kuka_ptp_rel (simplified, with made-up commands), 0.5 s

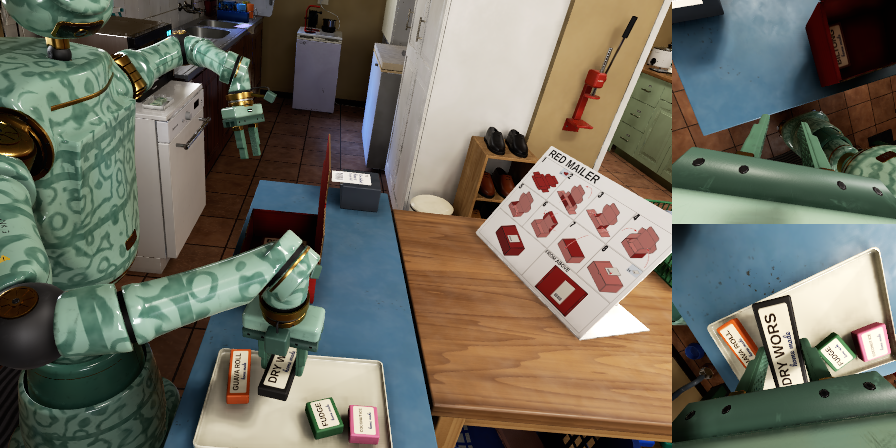R joints 71 57 -60 90 118 -113 -13, 514 -356 67, 3 12 -99, 98 -20 1, 44. L joints 130 80 -117 137 119 -83 50, 373 271 158, 24 -25 -94, -51 -85 10, 40. Torso joints 336. Base. Camera 522 -878 628, 8 86 -50, 99 -2 12

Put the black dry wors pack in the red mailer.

R: PTP_REL {A1 13.58, A2 -6.41, A3 -14.34, A4 19.14, A5 -2.16, A6 -0.21, A7 81.51}
R: GRIP(34.0)
